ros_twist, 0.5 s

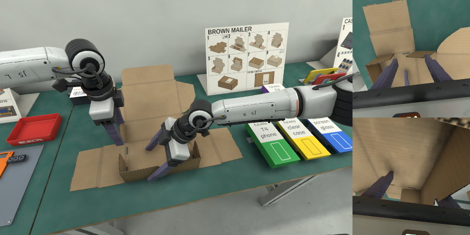R 406 41 18, -2 58 -81, -100 -6 -2, 100. L 487 132 103, 5 0 -100, 100 7 5, 76. Base. Camera 146 -11 519, 67 -9 -74, -13 -99 0

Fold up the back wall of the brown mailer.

right_twist: {linear: {x: 0.000, y: 0.000, z: 0.000}, angular: {x: 0.00, y: 0.00, z: 0.00}}
right_gripper: {position: 0.100}
left_twist: {linear: {x: -0.069, y: -0.005, z: -0.002}, angular: {x: 0.00, y: 0.00, z: 0.00}}
left_gripper: {position: 0.074}
cmd_vel: {linear: {x: 0.000, y: 0.000}, angular: {z: 0.000}}
